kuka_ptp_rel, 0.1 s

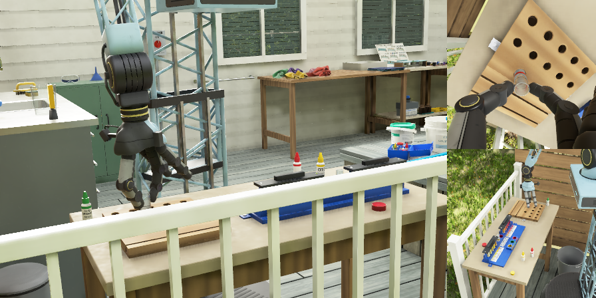R joints 70 75 18 93 -47 23 -125, 417 -511 88, -2 7 -100, -27 96 7, 24, tips 0 -25 176, 30 125 157, 0 22 179, -30 125 157. Torso joints 879. Camera 1372 -1140 432, -72 66 -21, 68 73 -5

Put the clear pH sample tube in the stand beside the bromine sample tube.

PTP_REL {A1 0.10, A2 -1.00, A3 0.17, A4 0.91, A5 0.12, A6 0.13, A7 0.11}
GRIP(7.7)
SET_thumb({thumb_x 0.0, thumb_y -3.0, thumb_z 0.1})
SET_middle({middle_x 0.0, middle_y 2.7, middle_z -0.8})
